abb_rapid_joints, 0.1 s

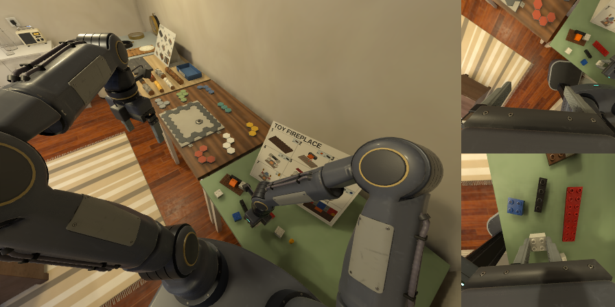R joints -30 55 14 116 -52 35 25, 308 42 54, 0 0 -100, 89 -46 0, 30. L joints 25 -10 -1 91 -18 90 -28, 285 438 402, 0 0 -100, 0 -100 0, 110. Torso joints 553. Base. Camera 41 34 763, 59 27 -76, 42 -91 0
T_ROB_R: MoveAbsJ [-30.1,55.2,13.5,115.6,-51.7,34.7,25.5], vmax, fine, tool0;
T_ROB_R: g_MoveTo 30.4;
T_ROB_L: MoveAbsJ [25.2,-9.9,-1.1,90.7,-18.1,90.0,-27.7], vmax, fine, tool0;
T_ROB_L: g_MoveTo 110.0;
Set_torso [553.4];
Set_base [0.0,0.0,0.0];

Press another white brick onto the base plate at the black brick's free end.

T_ROB_R: MoveAbsJ [-29.4,58.9,17.4,104.9,-47.9,42.3,18.0], vmax, fine, tool0;
T_ROB_R: g_MoveTo 0.2;
